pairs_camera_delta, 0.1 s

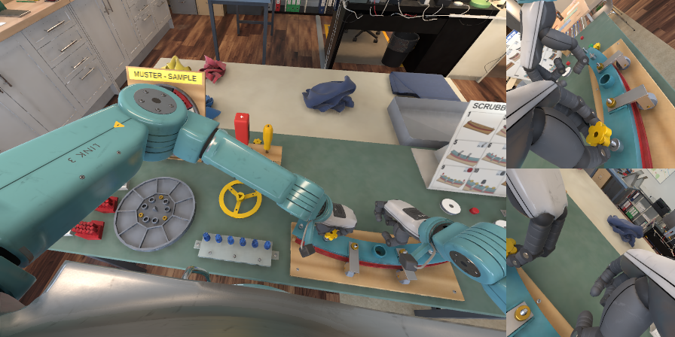R 324 151 530, 0 57 82, -4 -82 57, 13, tips 17 27 106, 17 67 108, 7 44 74. L 199 162 541, 4 57 82, -99 13 -4, 19, tips 16 -29 124, 24 -66 125, 7 -61 125. Base. Camera 650, 0 -58 -82

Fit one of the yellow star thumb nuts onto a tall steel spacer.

R: position x=+0 y=+0 z=+0 grip=+1 thumb thumb_x=+0 thumb_y=+0 thumb_z=+0 index index_x=+0 index_y=+0 index_z=+0 middle middle_x=+0 middle_y=+0 middle_z=-1 | L: position x=+3 y=+6 z=+10 rotation rx=+0.0 ry=+0.0 rz=-0.1 grip=-15 thumb thumb_x=+2 thumb_y=-17 thumb_z=-5 index index_x=-2 index_y=+13 index_z=-4 middle middle_x=+0 middle_y=+4 middle_z=-1 | base forward=+0 left=+0 turn_left=+0.0
